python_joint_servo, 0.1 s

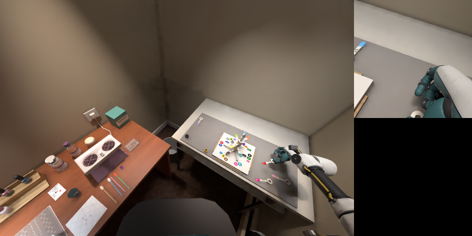R joints -8 58 74 68 -34 28, 399 -600 833, 20 36 -91, 79 -61 -7, 21, tips 17 22 106, 17 72 107, 6 44 74, -10 40 66, -21 39 59. Torso joints 411. Base. Camera 75 -8 1516, 70 -1 -71, -2 -100 0
arm.servo_j([-0.144, 1.006, 1.298, 1.191, -0.596, 0.486])
arm.gripper.move(0.021)
arm.move_thumb(0.017, 0.022, 0.106)
arm.move_index(0.017, 0.072, 0.107)
arm.move_middle(0.006, 0.044, 0.074)
arm.move_ring(-0.010, 0.040, 0.066)
arm.move_little(-0.021, 0.039, 0.059)
torso.move(0.411)
base.move(0.000, 0.000, 0.000)

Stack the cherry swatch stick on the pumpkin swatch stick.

arm.servo_j([-0.073, 0.982, 1.137, 1.477, -0.589, 0.055])
arm.move_thumb(0.017, 0.021, 0.106)
arm.move_index(0.016, 0.072, 0.107)
arm.move_little(-0.022, 0.039, 0.060)
